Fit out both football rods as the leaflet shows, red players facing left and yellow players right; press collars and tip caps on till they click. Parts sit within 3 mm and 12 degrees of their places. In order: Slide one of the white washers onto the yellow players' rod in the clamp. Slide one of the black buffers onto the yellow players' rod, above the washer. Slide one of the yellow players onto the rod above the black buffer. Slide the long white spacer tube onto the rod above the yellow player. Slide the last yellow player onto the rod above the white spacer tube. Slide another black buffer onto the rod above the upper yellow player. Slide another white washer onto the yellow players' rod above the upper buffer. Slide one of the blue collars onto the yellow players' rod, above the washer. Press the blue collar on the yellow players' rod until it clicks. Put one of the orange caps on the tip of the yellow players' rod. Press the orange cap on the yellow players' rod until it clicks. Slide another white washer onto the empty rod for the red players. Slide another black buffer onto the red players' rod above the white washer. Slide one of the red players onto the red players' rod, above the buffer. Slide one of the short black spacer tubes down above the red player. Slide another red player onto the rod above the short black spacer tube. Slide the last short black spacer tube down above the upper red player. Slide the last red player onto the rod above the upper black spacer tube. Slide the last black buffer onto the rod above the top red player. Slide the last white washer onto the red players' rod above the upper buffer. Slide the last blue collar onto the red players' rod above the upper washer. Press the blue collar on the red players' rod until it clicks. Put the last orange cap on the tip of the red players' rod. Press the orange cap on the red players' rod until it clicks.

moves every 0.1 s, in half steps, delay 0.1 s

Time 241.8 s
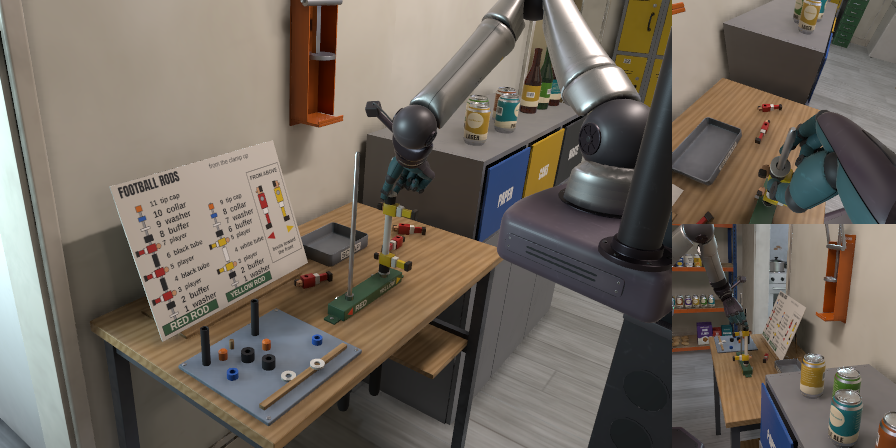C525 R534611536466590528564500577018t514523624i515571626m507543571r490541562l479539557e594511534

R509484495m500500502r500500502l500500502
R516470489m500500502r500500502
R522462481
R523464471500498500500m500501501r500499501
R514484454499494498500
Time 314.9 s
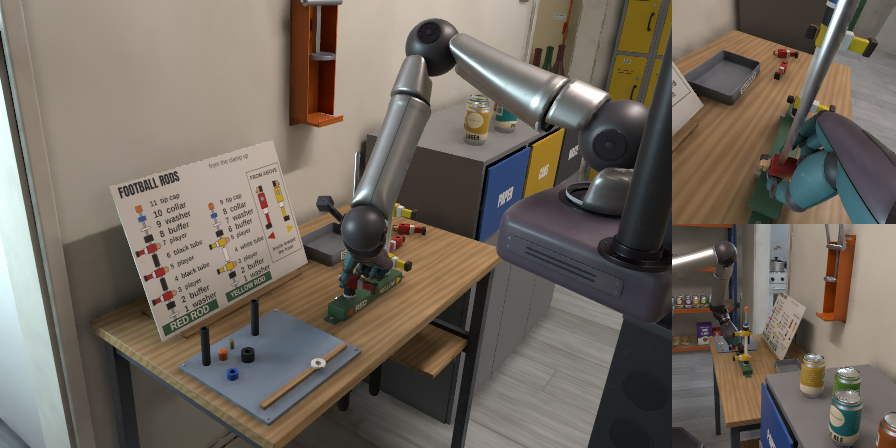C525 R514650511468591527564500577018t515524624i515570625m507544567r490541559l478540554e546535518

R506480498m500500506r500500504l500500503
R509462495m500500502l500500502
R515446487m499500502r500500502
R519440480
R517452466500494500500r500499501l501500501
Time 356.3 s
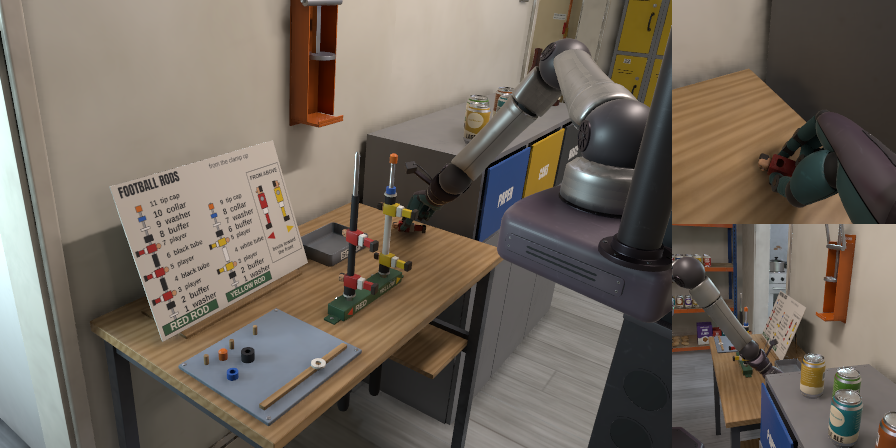C525 R555660607456589506513500599005t515531624i516560625m507544569r490540561l479539555e620544549

R487402410504524522500t502516495m500500497r500501497l500501498e550444477
R486400400505528524500
R485400396506530521500m500500497
R481394399505530517500m500501498r499501499l500501499
R481392404504528513500
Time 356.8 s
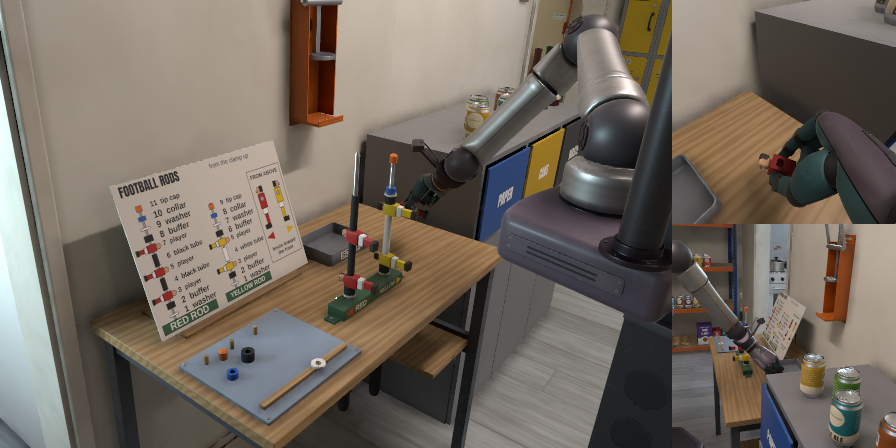C525 R552641591445582517530500595005t515532624i516560625m507544565r491541557l479540552e628531544

R480388408503528512500e483424470
R481384412504526507500m499501499r500501499l500501499e475420463
R480382414504526505500
R479380419501524502500
R477380419500524500500
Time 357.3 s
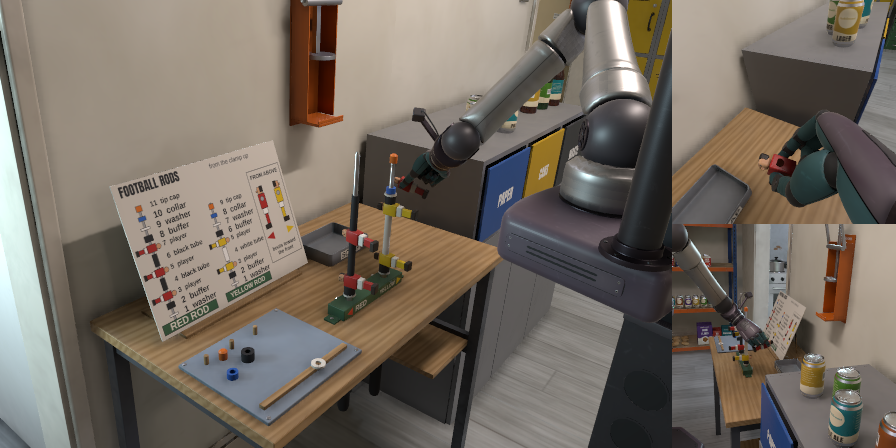C525 R548617573444577531548500588006t515532624i516560625m506545563r490542556l478542551e625515537

R474380418500522500500e464408431
R471386413498522499500e465418429
R467392406497520497500e465426429
R463400398494518493500e460434432
R456408392493514491500e458446439
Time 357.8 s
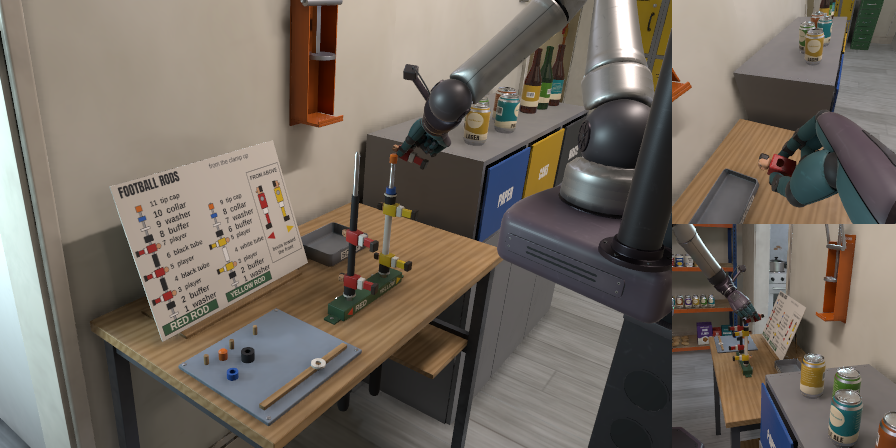C525 R543593557450577539562500579006t515532624i516560625m506546563r490543556l478542551e617497523

R452420385491510490500e452458449
R449430381488508489500e447470461
R446442376488504487500e437480470
R443452373486502487500e427490479
R439462374485500485500e418500484
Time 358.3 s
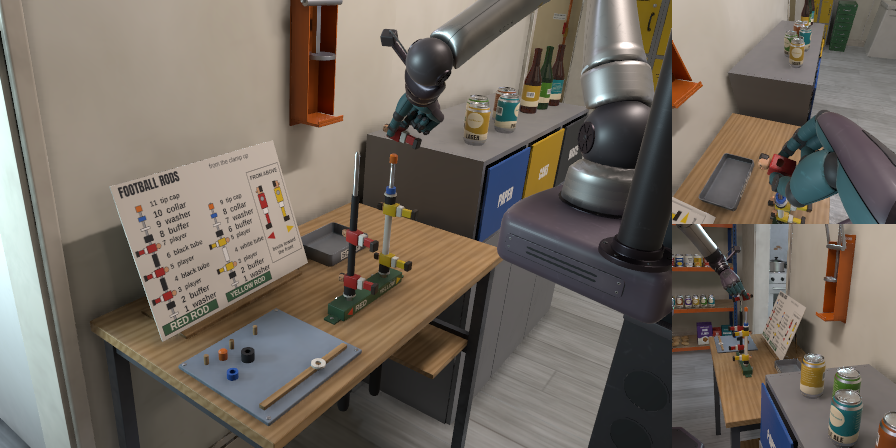C525 R533577534459583539568499573006t515532624i516560625m506546563r490543556l478542551e607488513

R439468380485500485500e413506487
R443478402488498487500e419512492
R453488430491498492500e432514496
R468496459495500495500
hold
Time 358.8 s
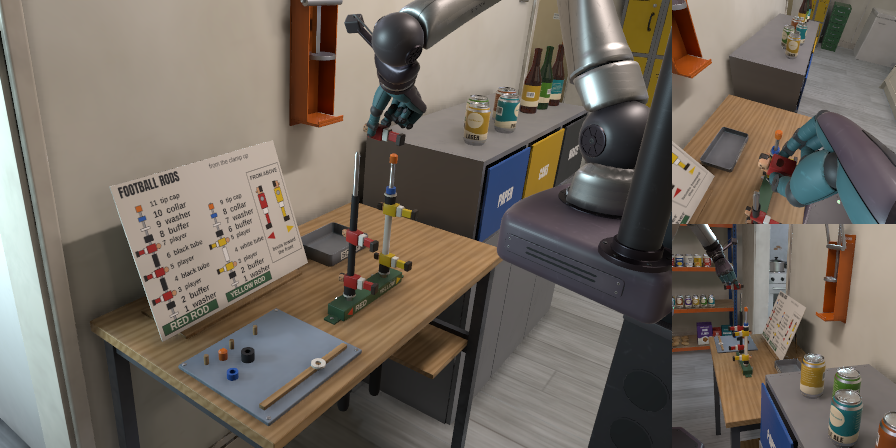C525 R521572512467589531568499574006t515532624i516560625m506545563r490543556l478542551e591489511

R494498493498500499500
hold
R501498498
hold
hold
hold
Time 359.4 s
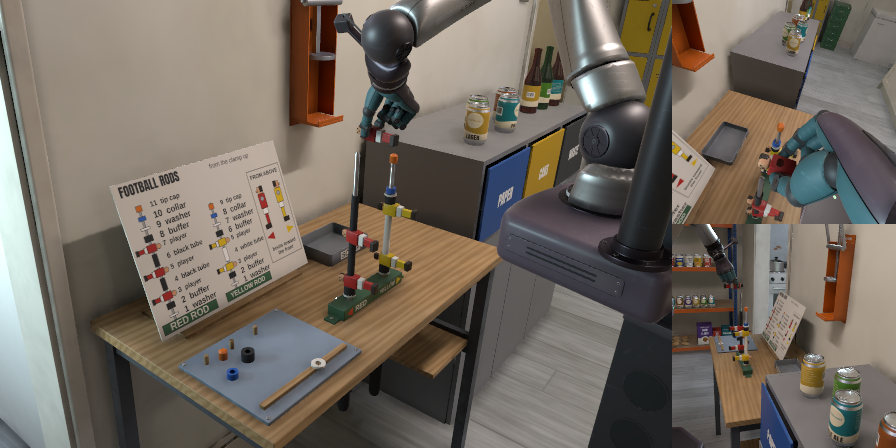C525 R519572509468590530568500574006t515532624i516560625m506545563r490543556l478542551e587490511

R504500501
hold
R506498500
hold
hold
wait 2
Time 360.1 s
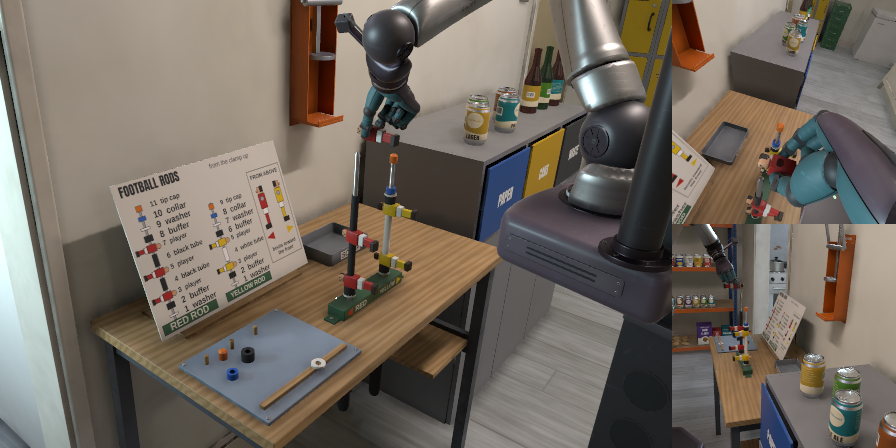C525 R519572509468590530568500574006t515532624i516560625m506545563r490543556l478542551e588490511

R495504504500498500500
R485508506498496499500
R477512507497496497500
R475514507497494497500
R483518505
R490520503
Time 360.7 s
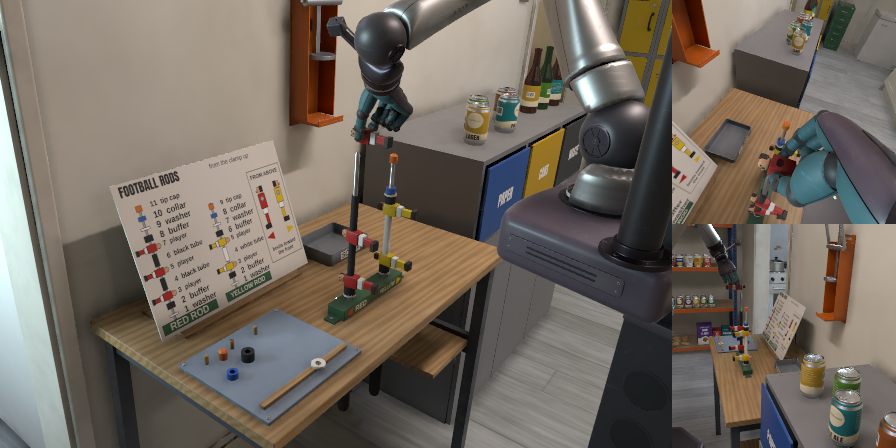C525 R516574511469591528566500575006t515532624i516560625m506545563r490543556l478542551e585492513

R498522501
R502526499
R502532501
R502538499
R502550499
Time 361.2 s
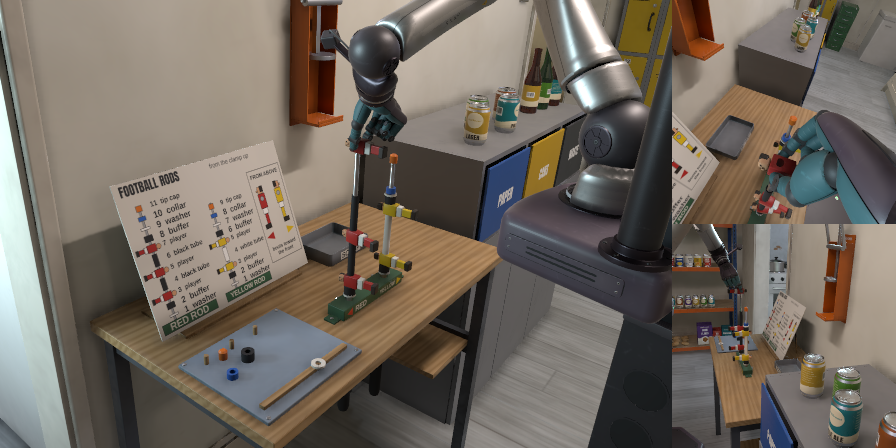C525 R514579511469591527565500576006t515532624i516560625m506545563r490543556l478542551e582494514

R502562499
R502576499e459542522
R502584499
R502574499
R504554499
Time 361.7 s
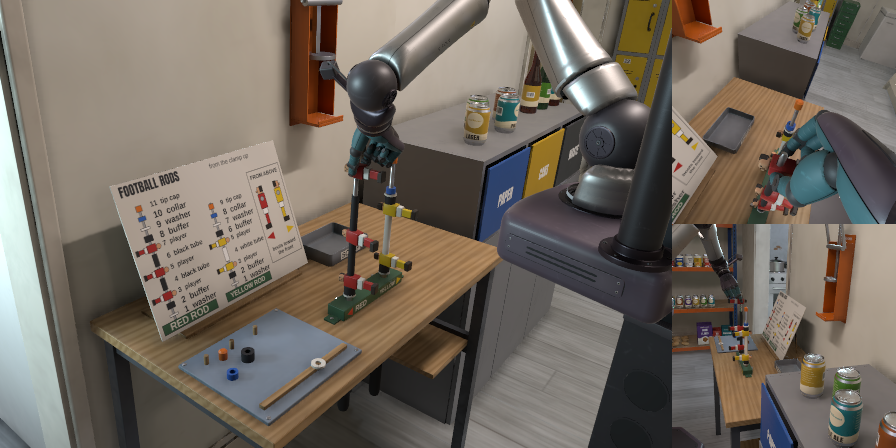C525 R514592511469591527565500576006t514532624i516560625m506545563r490543556l478542551e575501518

R504530499
hold
hold
hold
Rt504515495i503484494
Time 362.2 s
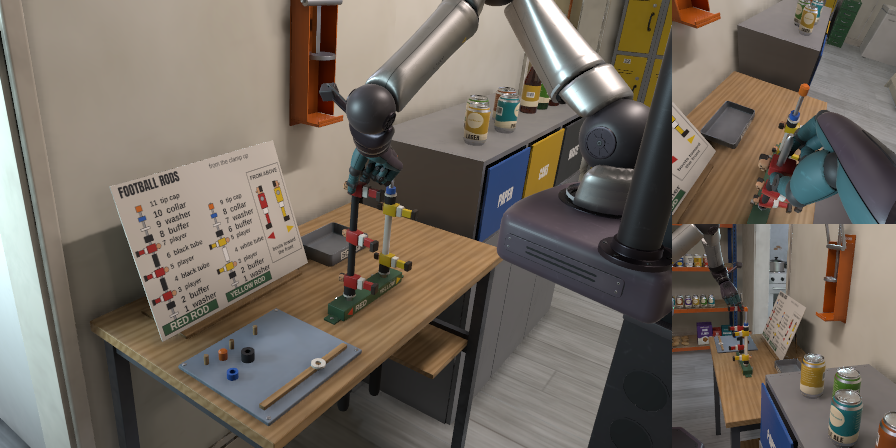C525 R514599511469591527565500576006t515532624i516560625m506545563r490543556l478542551e571505519

hold
Rt501508498i501492498
Rt499500500i499500500
Rt499498500i499502500
Rt500496500i500504500
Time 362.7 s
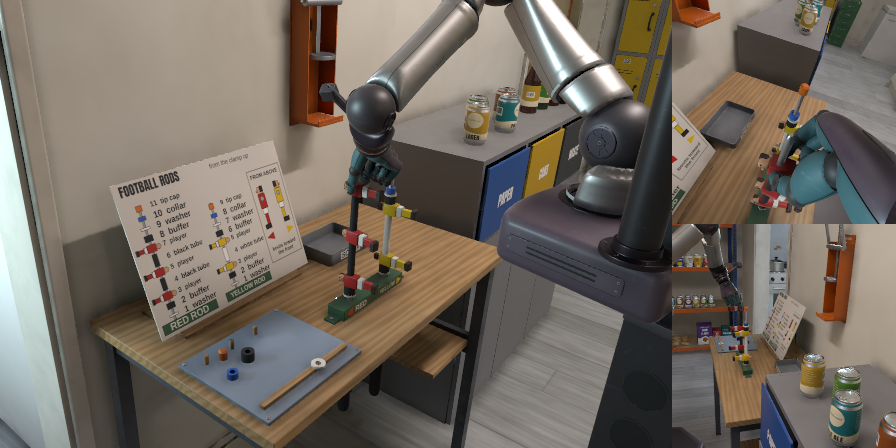C525 R514600511469591527565500576007t515531624i515561626m506545563r490543556l478542551e571505519

Rt500492500i500509500m500500502r500499502l500499501
Rm500498506r500497503l501497503
Rm500499504r500498506l500499504
Rm500499506r500499504l500499503
R504490499m500501504r500500503l501499505
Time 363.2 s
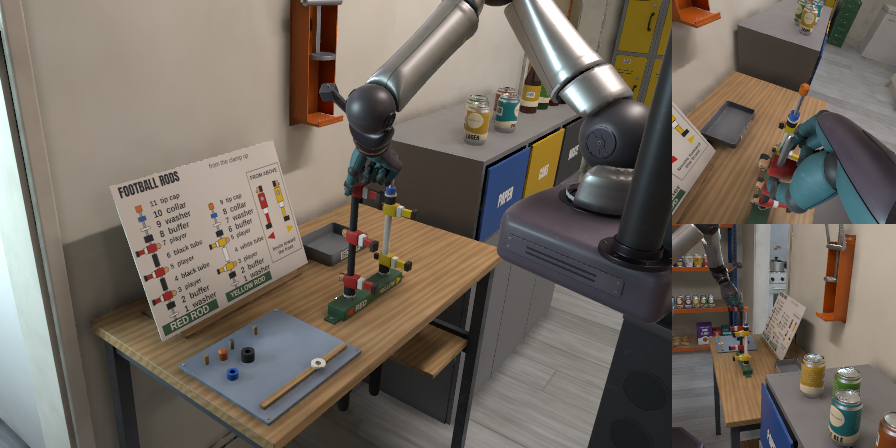C525 R514600511469591527565500576019t515523624i515571626m506544567r490540559l478540553e571505519

R506474498m500501504r500500502
R510456493m500500502r500500502l501500504
R517442487m500500502r500500502l500500502
R521444477500498500500r500500502
R520456467500494500500m500500502r500500502
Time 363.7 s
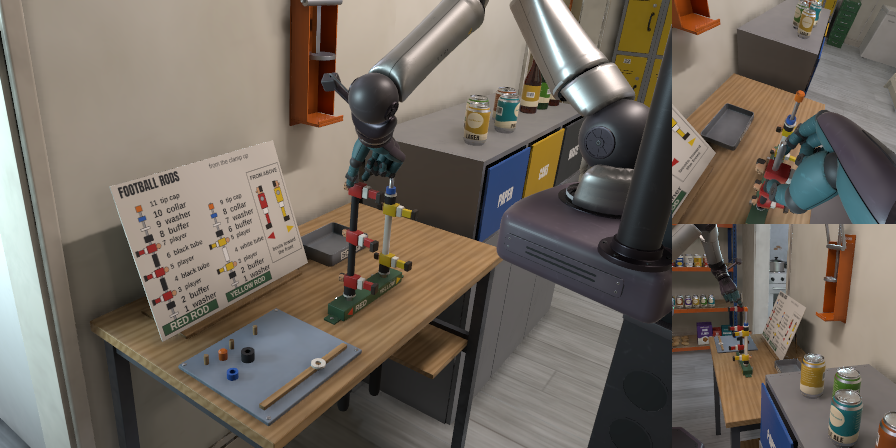C525 R515594510469591527565500576020t515522624i515571626m506544572r490540564l479539559e574501518

R514474446500484500500
R504494420499474498500e482496482
R493514404499464498500e460510482
R482534401498458499500e441524482
R468554409498456501500e426536482
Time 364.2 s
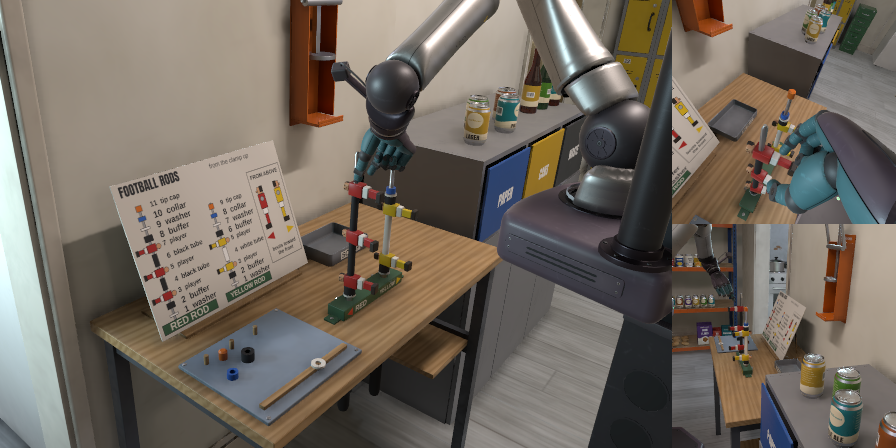C525 R517589498466591523555500584020t515522624i515571626m506544574r490540566l479539559e574498513

R456570419498454501500e418548484
R445584432500454500500e415560485
R438594443500454500500e417568486
R434598452501454502500e421574487
R432600459501454502500
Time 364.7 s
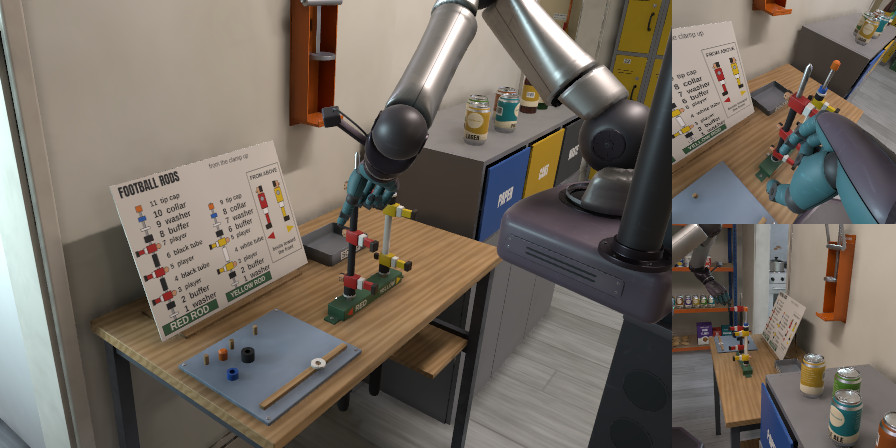C525 R506604481461592511526500597020t515522624i515571626m506544574r490540566l479539559e558508510

R432598465499454502500
R432596472499454502500
R433592476499452504500
R434586479499452504500
R435584483499452504500
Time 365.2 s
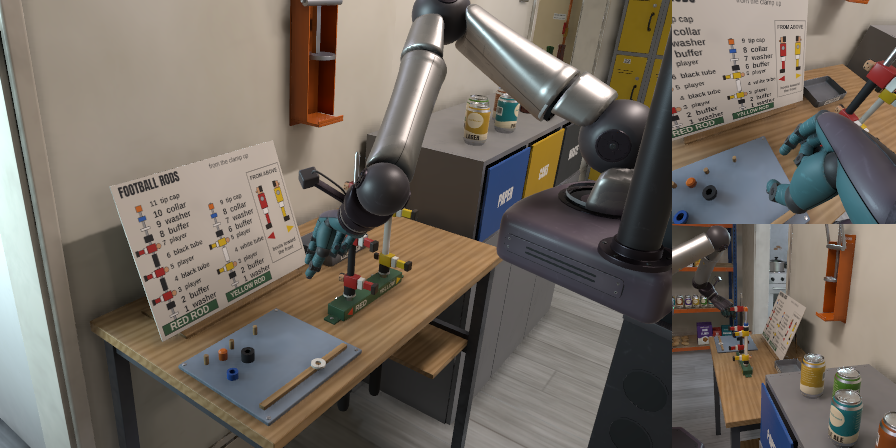C525 R491624474459591497493500600020t515522624i515571626m506544574r490540566l479539559e545522508

R435582485499452504500
R436582487499454504500e480562510
R436584487499456504500e479568508
R443578489499464502500e480568504
R455564490501474502500
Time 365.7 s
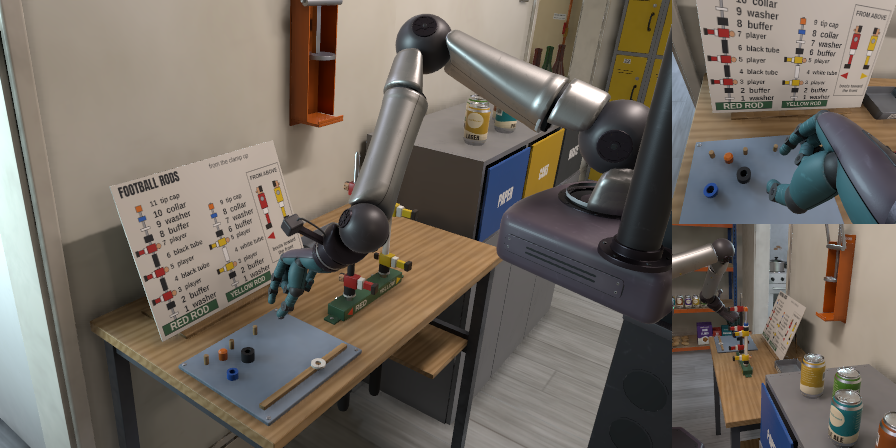C525 R478642470461590483461500592020t515522624i515571626m506544574r490540566l479539559e540535509

R471542494501484502500
R485522498
hold
hold
hold
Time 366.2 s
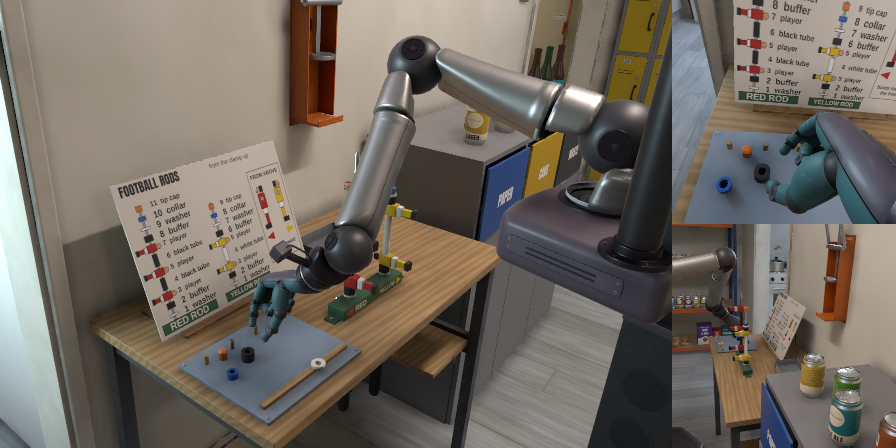C525 R471651468462590478449500586020t515522624i515571626m506544574r490540566l479539559e537542508

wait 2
R498508499
R492522494
R485540490
R480552487
R482550487
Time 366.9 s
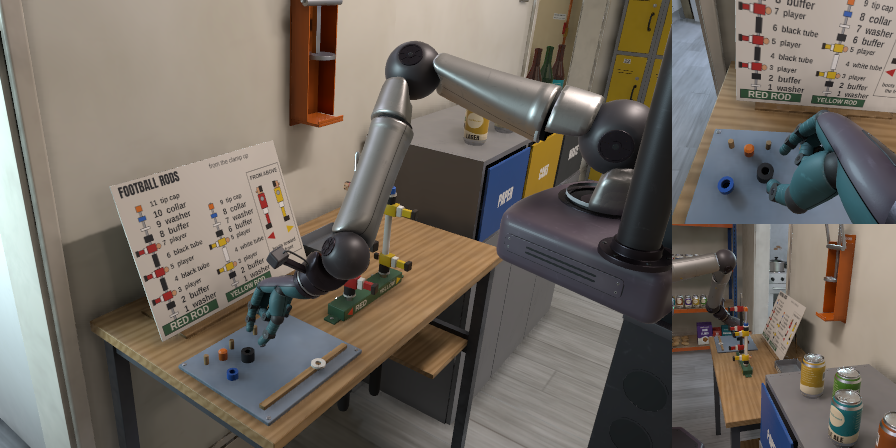C525 R470655467462590478450500586020t515522624i515571626m506544574r490540566l479539559e536545507

R487542489
R492524494
hold
hold
hold
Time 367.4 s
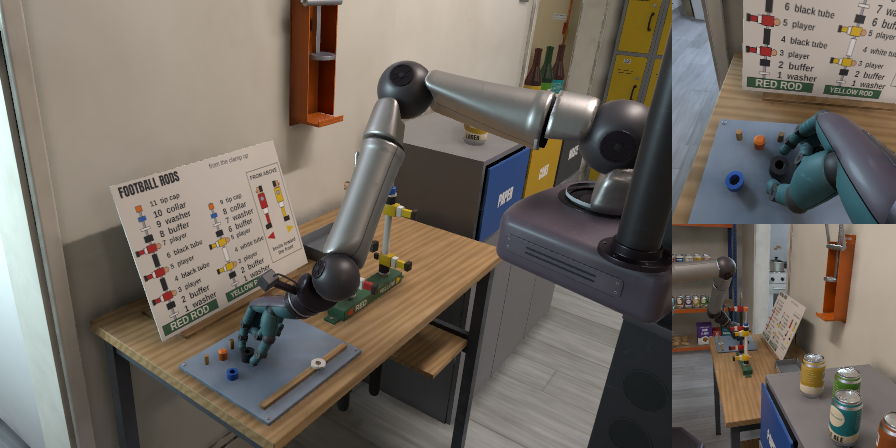C525 R466663466462590478450500586020t515522624i515571626m506544574r490540566l479539559e533552504

Rt501504501i500494500
hold
Rt501504500i500494499
Rt500506500i500494500
Ri500495500
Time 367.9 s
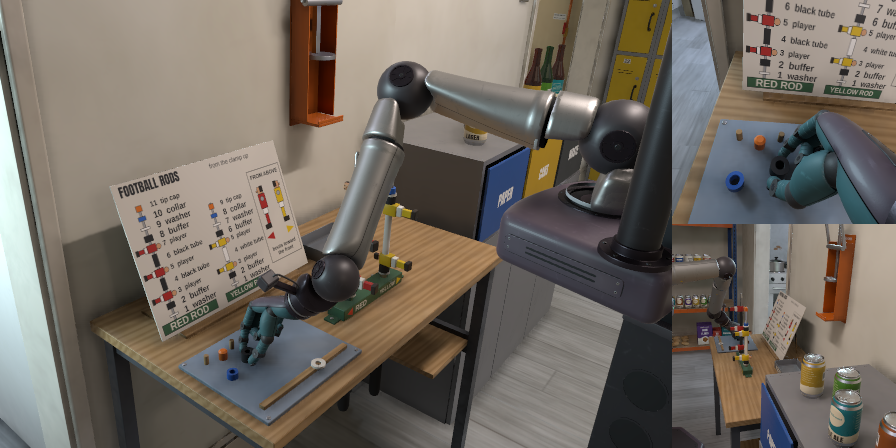C525 R466663466462590478450500586013t515527625i515565625m506544574r490540566l479539559e533552504

Rt499505500i500495500
Rt500504498i500495498
Rt501510497i502490497m500500497r500501498l500500498
R502496499t502515495i503486495r500500497l501500497
R504482501500502500500m500500497r500500497
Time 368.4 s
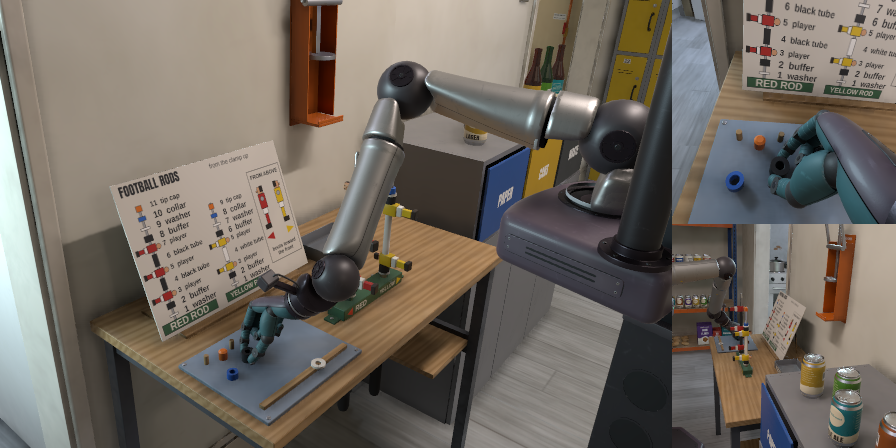C525 R466663466462590478450500586010t515529624i516562626m506544572r490540565l479539558e533552504

R507464504500504500500i502486495m500500497r500500497l501501497
R518436513500512500500m500500497r500500497
R531412522498520501500m500500497r500500497l500500498e523438521
R546398530500528500500m500500497r500500497l500500498e531424527
R557392540500534500500
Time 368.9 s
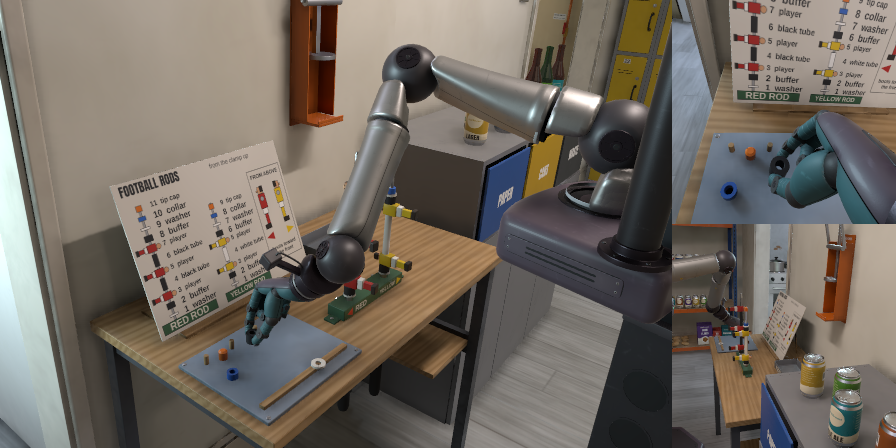C525 R469652468460590481456500590009t515529624i516562625m506544568r490540560l479540554e535545506

R565392544500540500500m500500497r500501497l500501498
R569392545500542500500
R571392544500544500500m500500497l500501498
R570390542500544500500m500501498r499501499
R570390542502546499500e553424512
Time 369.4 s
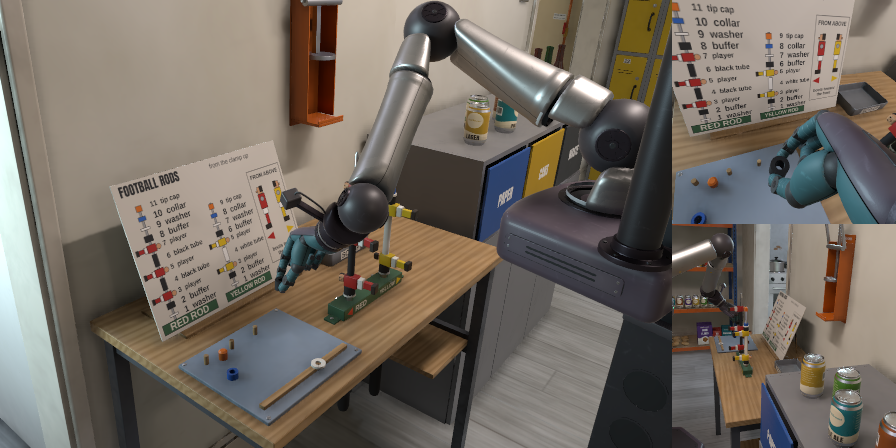C525 R482630477456590492483500599009t515529624i516562625m506544564r490541557l479541551e543528511

R571390538501546498500
R571390538499546498500t502514496r500502499l500501500
R571390538500546500500
R570390540500546500500
R569392545500546500500e573430502
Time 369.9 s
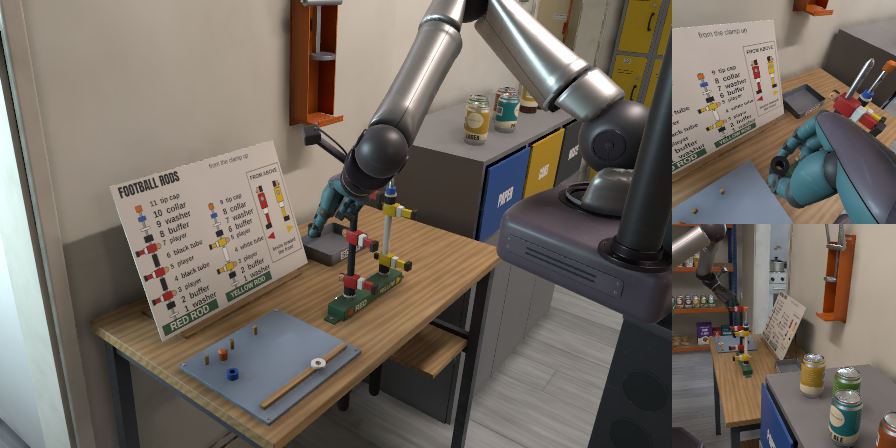C525 R496607486456590507515500599009t515529624i516562625m506545563r490543556l478542551e556512512

R568392549499546498500e580432502
R567394553499544498500e585436500
R564396557500544500500e590438495
R563398559500542500500e593442492
R557408561500540500500
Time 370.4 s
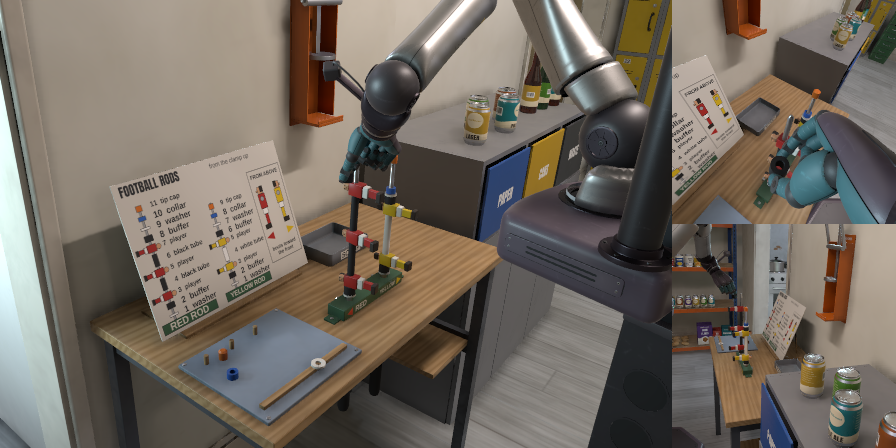C525 R510586497460590520545500589009t515529624i516562625m506545563r490543556l478542551e573497512

R548420559499536498500
R531444549500528500500t503515496
R515466537500518500500
R507484523502510499500
hold
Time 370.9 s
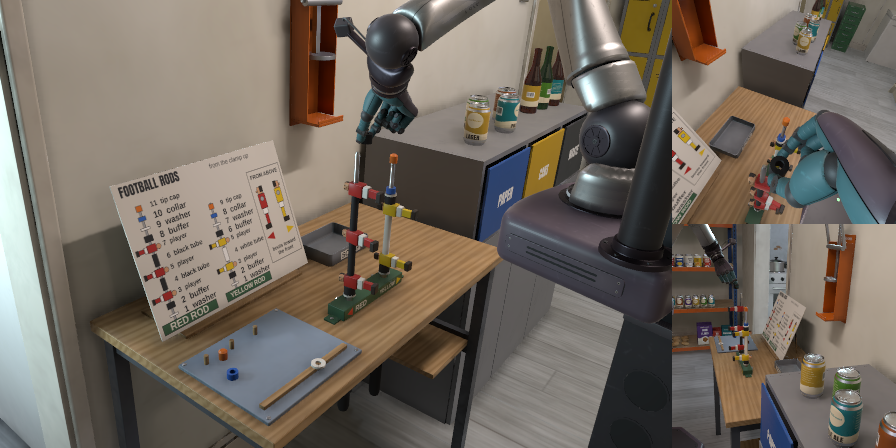C525 R517573507466590527563501578009t516529624i516562625m506545563r490543556l478542551e587489510

hold
hold
hold
R497502505
R492506509
R485512513
